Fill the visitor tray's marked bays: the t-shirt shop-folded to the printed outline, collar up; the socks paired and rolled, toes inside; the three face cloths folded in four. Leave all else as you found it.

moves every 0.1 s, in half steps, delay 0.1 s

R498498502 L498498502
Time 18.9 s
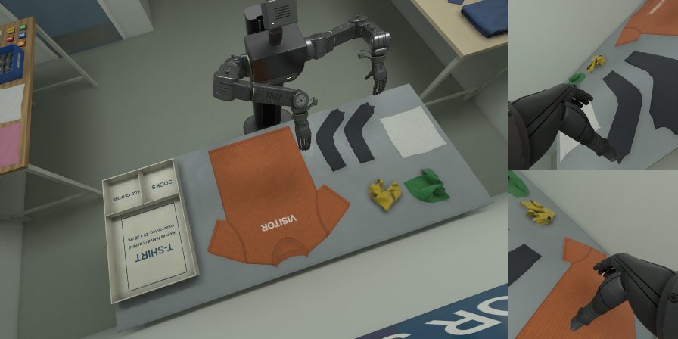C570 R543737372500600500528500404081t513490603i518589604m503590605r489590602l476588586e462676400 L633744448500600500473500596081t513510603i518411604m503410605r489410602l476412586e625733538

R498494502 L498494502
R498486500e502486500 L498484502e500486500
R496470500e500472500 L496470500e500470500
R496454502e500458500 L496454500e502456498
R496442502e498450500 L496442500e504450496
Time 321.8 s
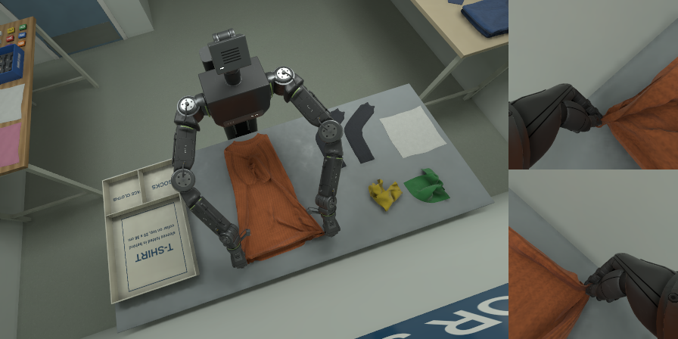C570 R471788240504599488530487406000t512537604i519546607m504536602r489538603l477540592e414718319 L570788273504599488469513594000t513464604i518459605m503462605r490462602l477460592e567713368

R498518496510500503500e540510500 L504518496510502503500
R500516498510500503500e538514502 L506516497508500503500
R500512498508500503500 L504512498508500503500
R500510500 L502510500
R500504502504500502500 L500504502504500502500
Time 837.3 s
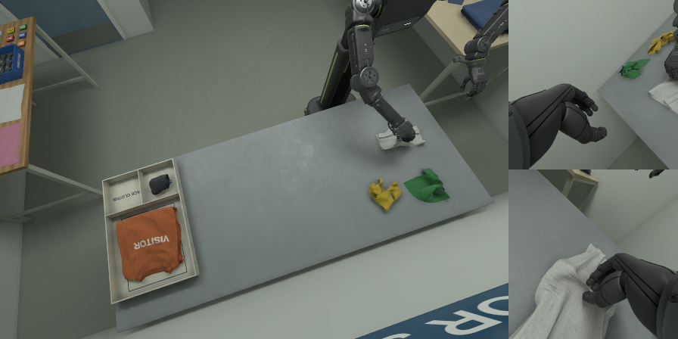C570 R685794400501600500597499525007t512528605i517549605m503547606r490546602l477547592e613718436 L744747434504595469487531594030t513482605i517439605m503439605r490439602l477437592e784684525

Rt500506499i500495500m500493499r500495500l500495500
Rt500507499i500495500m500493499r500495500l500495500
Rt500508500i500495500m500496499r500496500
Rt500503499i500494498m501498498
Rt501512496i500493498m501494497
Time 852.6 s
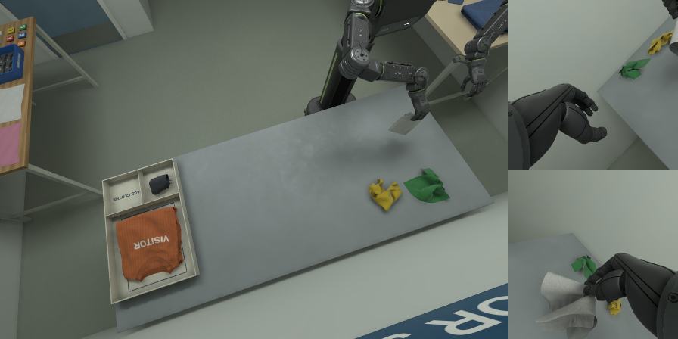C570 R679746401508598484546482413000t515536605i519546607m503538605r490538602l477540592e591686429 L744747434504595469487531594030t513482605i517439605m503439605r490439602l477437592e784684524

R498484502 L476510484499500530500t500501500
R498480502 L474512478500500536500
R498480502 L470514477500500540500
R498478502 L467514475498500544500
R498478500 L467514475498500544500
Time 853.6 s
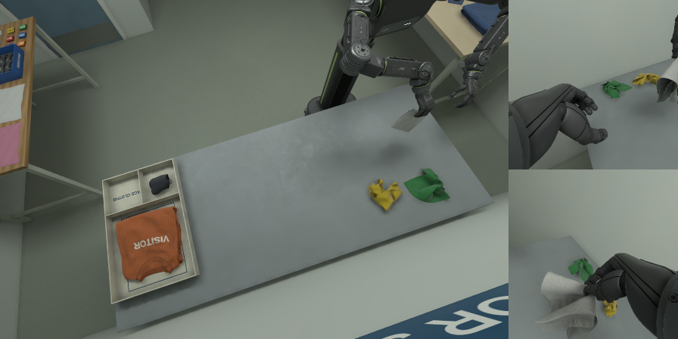C570 R679738401508598484546482413000t515536605i519546607m503538605r490538602l477540592e590681430 L731753424451582470473519594035t513485605i517437605m503437605r490436602l477434592e782692518

R498482502 L463516475496500543500
R498482502 L463516473496502545500
R498482500 L461516476494502545500
R498482502 L461516476494502543500
R498482502 L461516476494502543500
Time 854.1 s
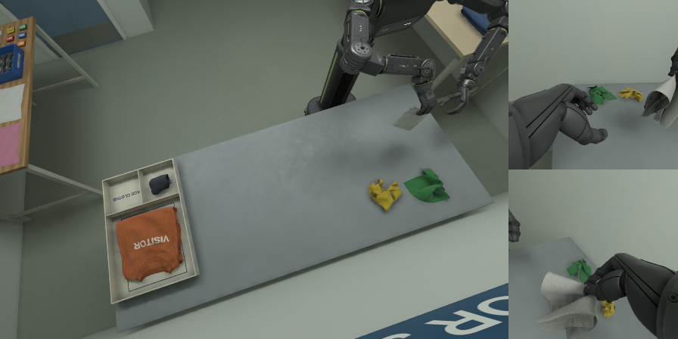C570 R679734401508598484546482413000t515536605i519546607m503538605r490538602l477540592e589679430 L722756417426560469469511595035t513485605i517437605m503437605r490436602l477434592e779705515

R498482502 L461516474494502543500
R498484502 L461516474492502545500
R498484502 L459516476492502543500
R498484502 L459516476494502543500e443582488
R498486502e500488502 L462514478494500541500e440572486
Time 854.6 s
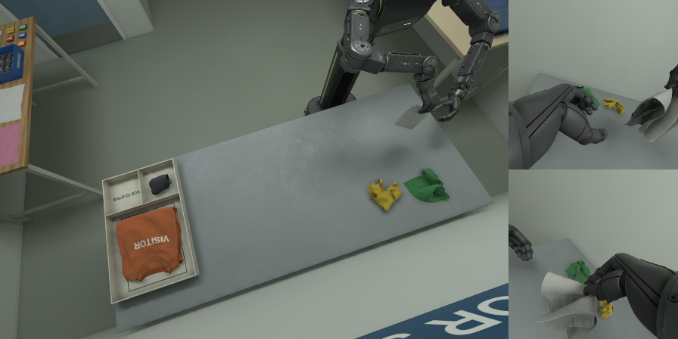C570 R679731401508598484546482413000t515536605i519546607m503538605r490538602l477540592e589677430 L713759411410532469469505595035t513485605i517437605m503437605r490436602l477434592e770723513

R498488502 L464514479496500537500e442562484
R498490502 L470512483495500531500
R498492502 L475508488496502524500
R498494502 L485504493
hold
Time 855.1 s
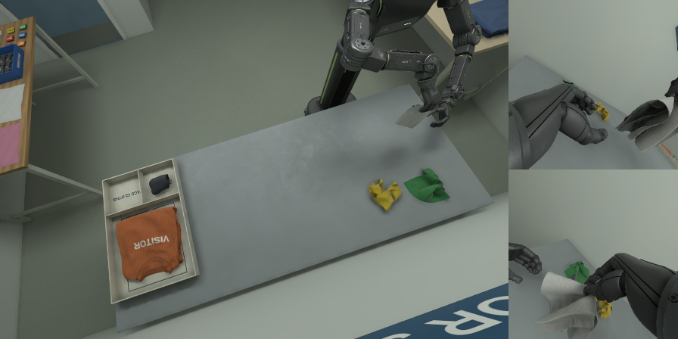C570 R679728401508598484546482413000t515536605i519546607m503538605r490538602l477540592e589675430 L706761407405506469469501595035t513485605i517437605m503437605r490436602l477434592e759736510

hold
L498498502
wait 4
R500500502
hold
hold
hold
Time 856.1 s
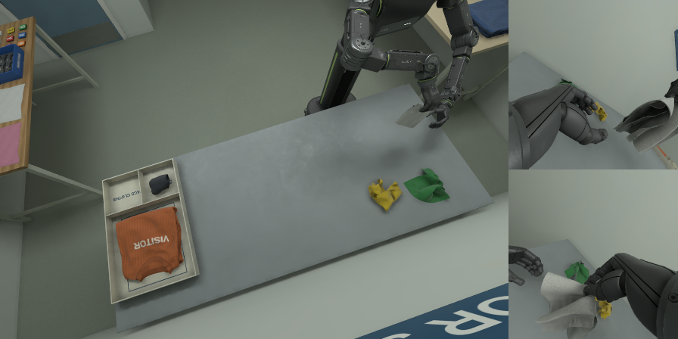C570 R679728401508598484546482413000t515536605i519546607m503538605r490538602l477540592e589675430 L705761406405503470470500595035t513485605i517437605m503437605r490436602l477434592e758736509

hold
hold
L492496503t500497500i500503500m500503500r500502500l500503500
L484494504t500494500i500508500m500505500r500508500l500509500
L475492507i500505500m500505500r500510500l500505500
L469492507t500495500i500505500m500506500r500505500l500505500
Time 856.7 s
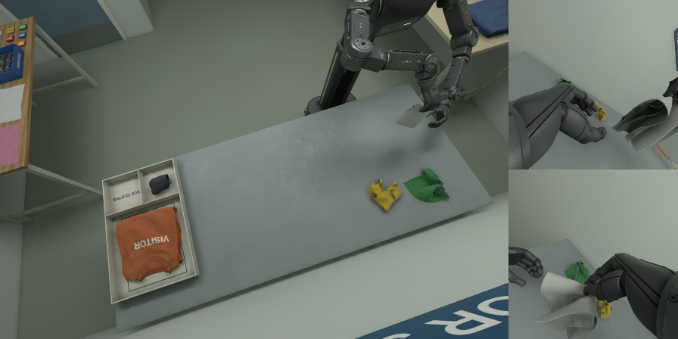C570 R679728401508598484546482413000t515536605i519546607m503538605r490538602l477540592e589675430 L703761406405503470470500595028t513481605i517441605m503440605r490441602l477440592e758737509

L464492506t500495500i500504500m500506500r500504500l500504500
L460492504t500498500i500502500m500502500
L458492502t501489497i500506498m500503498
L456492500t500498500i500502500m500501500
L457494496t500493498i500504499m500503499
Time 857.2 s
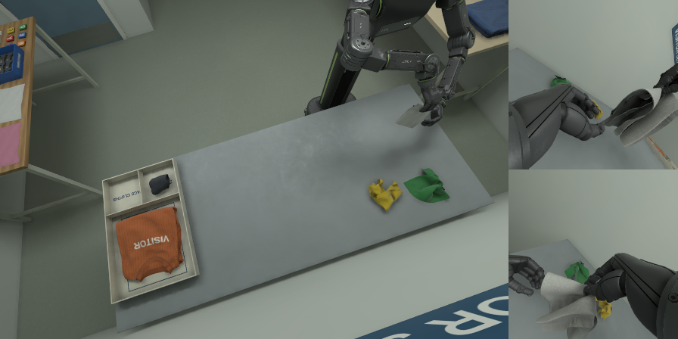C570 R679728401508598484546482413000t515536605i519546607m503538605r490538602l477540592e589675430 L695759407405503470470500595013t513473604i517448605m503446605r490447602l477445592e755739509

L459496492t501487495i500507498m500505499
L461496492t499502501i501499501m500500501
L465496491t499506502m500498501
L471496495
L478498496i500498500m500499500
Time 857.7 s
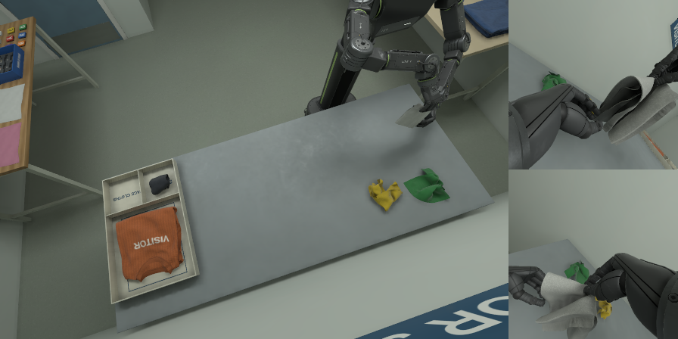C570 R679728401508598484546482413000t515536605i519546607m503538605r490538602l477540592e589675430 L688759405405503470470500595009t513470603i518449605m503448605r490447602l477445592e751741507

L486498497
hold
hold
hold
hold
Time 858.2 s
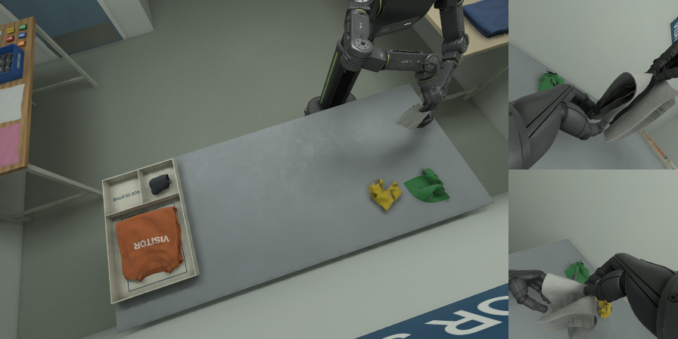C570 R679728401508598484546482413000t515536605i519546607m503538605r490538602l477540592e589675430 L685758404405503470470500595014t512474604i518447605m503447605r490447602l477445592e749742506

hold
L500500504
hold
hold
L500498502
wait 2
L498498502
L494498501
L490498499
L486500497
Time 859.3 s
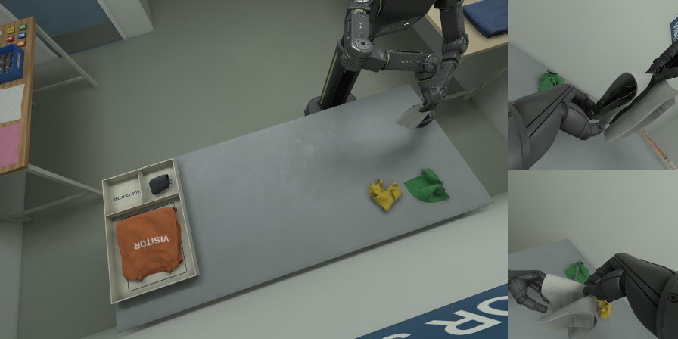C570 R679728401508598484546482413000t515536605i519546607m503538605r490538602l477540592e589675430 L685758404405503470470500595015t512474604i518447605m503447605r490447602l477445592e749742506

L484500498
L484500498
L484500498
L484498498
L486498497
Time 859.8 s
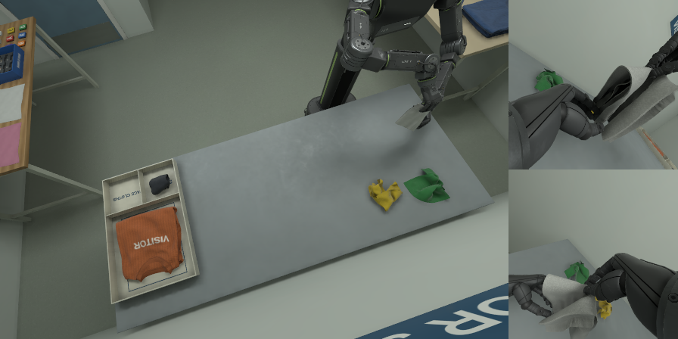C570 R679728401508598484546482413000t515536605i519546607m503538605r490538602l477540592e589675430 L681759403405503470470500595014t512474604i518447605m503447605r490447602l477445592e747743504

L490498499
hold
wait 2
L496500498
L491502495
L491502495
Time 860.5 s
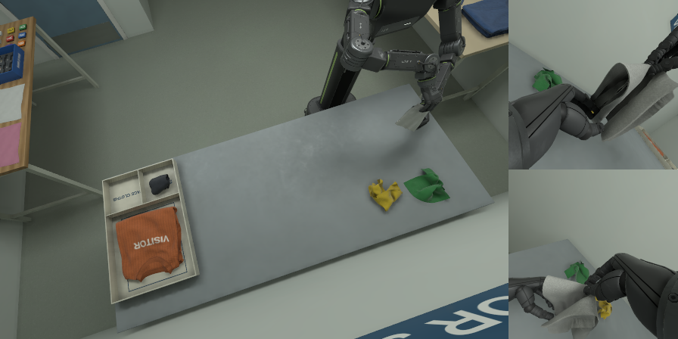C570 R679728401508598484546482413000t515536605i519546607m503538605r490538602l477540592e589675430 L679759402405503470470500595014t512474604i518447605m503447605r490447602l477445592e745744504

hold
hold
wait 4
Lt500498500i500502500m500502500r500502500l500502500
Lt500495500i500505500m500505500r500505500l500505500
Lm500505500
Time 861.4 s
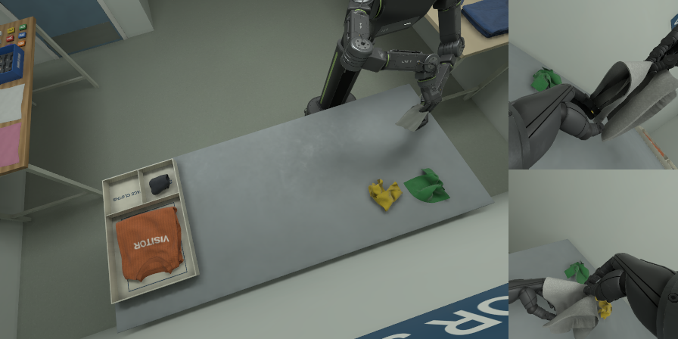C570 R679728401508598484546482413000t515536605i519546607m503538605r490538602l477540592e589675430 L678759402405503470470500595014t512474604i518447605m503447605r490447602l477445592e744744503

Lt500495500i500505500m500505500r500505500l500505500
Lt500495500i500505500m500505500r500505500l500505500
Lt500495500i500505500m500505500r500505500l500505500
Lt500495500i500506500m500506500r500505500l500505500
Lt500494500i500506499m500506500r500505500l500505500
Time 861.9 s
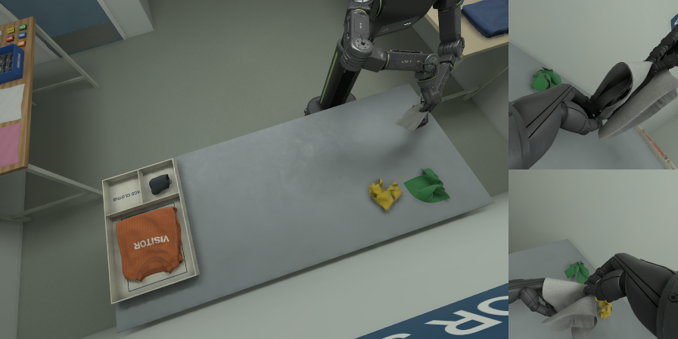C570 R679728401508598484546482413000t515536605i519546607m503538605r490538602l477540592e589675430 L678759402405503470470500595000t512467605i518454606m503455606r490455602l477453592e744744503

Lt500492499i500507498m500507499r500505500l500505500
Lt501488497i499506498m501504498r500504500l500504500
Lt504471488i498515494m501509495
Lt507456475i496523488m502514492
Lt509452468i497527484m502516491
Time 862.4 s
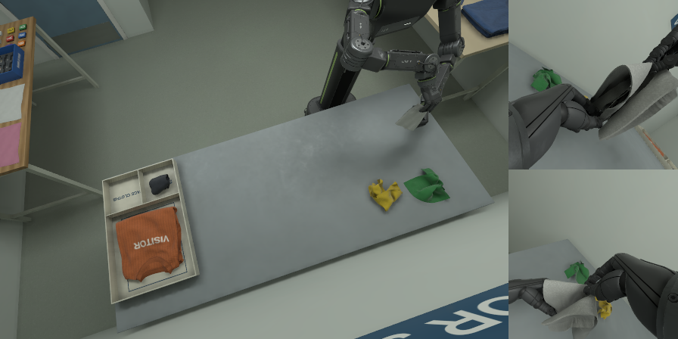C570 R679728401508598484546482413000t515536605i519546607m503539605r490538602l477540592e589675430 L678759402405503470470500595000t511466606i517457606m503458606r489461602l476459592e744744503

hold
hold
hold
hold
hold
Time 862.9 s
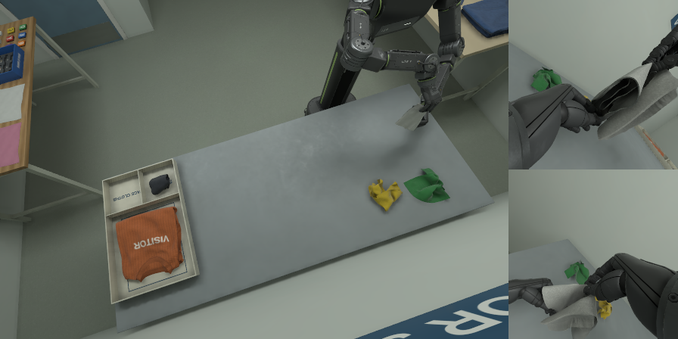C570 R679728401508598484546482413000t515536605i519546607m503539605r490538602l477540592e589675430 L679759402405503470470500595000t512462605i518457606m503459606r489461602l477460592e744744503

hold
hold
hold
hold
hold
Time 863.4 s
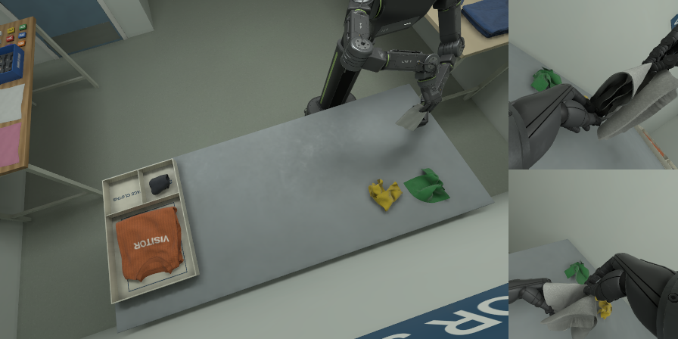C570 R679728401508598484546482413000t515536605i519546607m503539605r490538602l477540592e589675430 L678759402405503470470500595000t512462605i518457606m503459606r489461602l477460592e744744503

hold
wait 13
L511498505
L521496510500500498500
L536494515502500496500
L546492516501500494500
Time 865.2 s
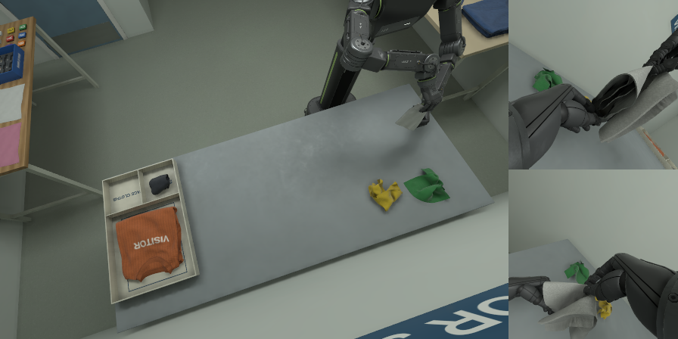C570 R679728401508598484546482413000t515536605i519546607m503538605r490538602l477540592e589675430 L681759402405504470470500595000t512462605i518457606m503459606r489461602l477460592e745743503

L552488517501500494500t508457470
L556482519501500492500
L556478519503500488500
L556474519502500484500
L556466517502500478500
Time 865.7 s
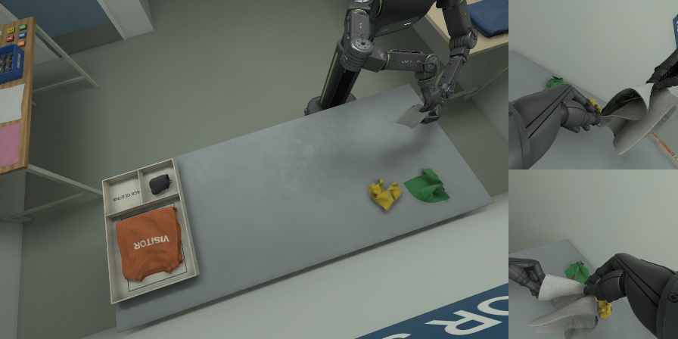C570 R679728401508598484546482413000t515536605i519546607m503538605r490538602l477540592e589675430 L692756406405511469469500595000t512461605i518457606m503459607r489461602l477460592e756737507

L556458517501500472500
L552450513503498468500
L545446512503498468500
L533446507503498468500
L524446504503500466500
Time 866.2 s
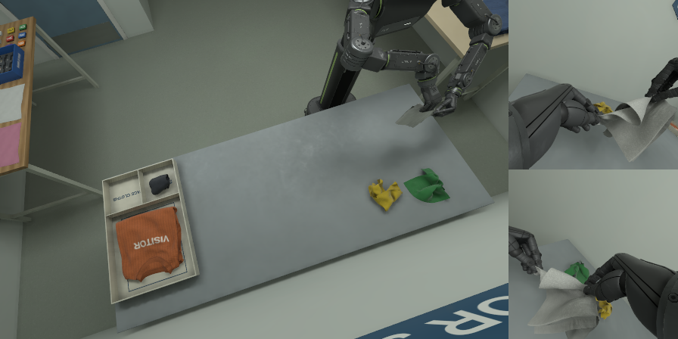C570 R679728401508598484546482413000t515536605i519546607m503538605r490538602l477540592e589675430 L703748408410529469469505595000t512460604i519456606m503458607r489461602l477460592e769721508

L516446502502498464500
L514446501502498464500
L510448501503498466500e516400474
L506452499503498470500e507402471
L502460500501498474500e502420476
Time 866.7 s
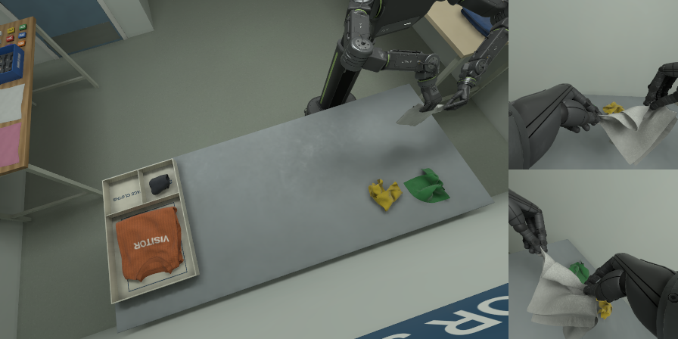C570 R679728401508598484546482413000t515536605i519546607m503538605r490538602l477540592e589675430 L708737408422554468469512594000t512459604i519456606m503458607r489461602l477460592e776700504

L502468498502498480500m502516490e496440478
L500480500501498486500
L500490500501500494500
L498496502
hold
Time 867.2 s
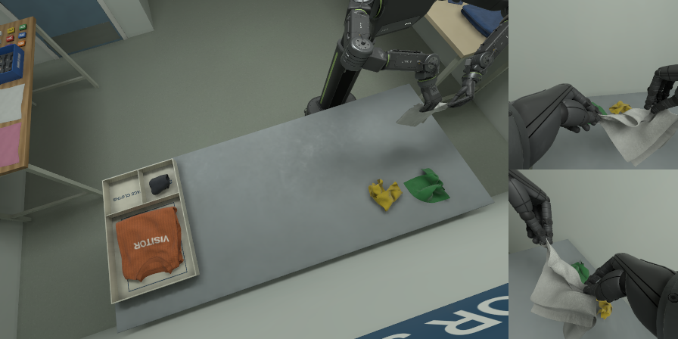C570 R679728401508598484546482413000t515536605i519546607m503538605r490538602l477540592e589675430 L709732408430563468469514594000t512458604i519455606m503458607r489461602l477460592e777688501

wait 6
Rt504537475i496475487m502491494r500502500l499502500
Rt500517490i498491495m501504498r500507500l498508501
Rt498489500i499511500m500516501r499521501l499521501
Rt497479500i499516499m500522500r499523500l500522500
Rt497475501i499517498m501521500r500517500l502516499
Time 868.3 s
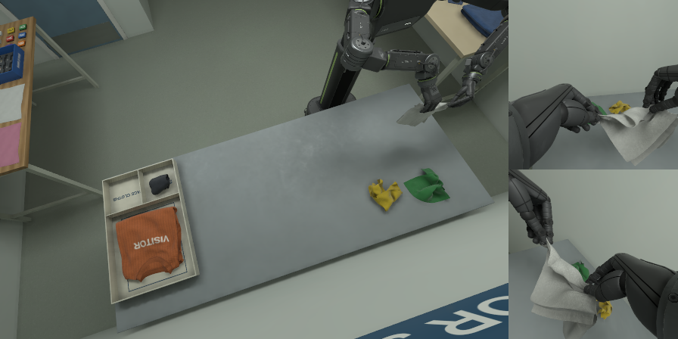C570 R679728401508598484546482413000t515537604i519548607m503542605r490542602l475544592e589675430 L709732408429563468470514594000t513458604i519455606m503458607r489461602l477460592e777688501

Rt499484500i500511498m501512499r501508499
Rt500494500i500504500m500505500l501503499
Rt501500500
Rt500501500i500499500
Ri500499500m500499500
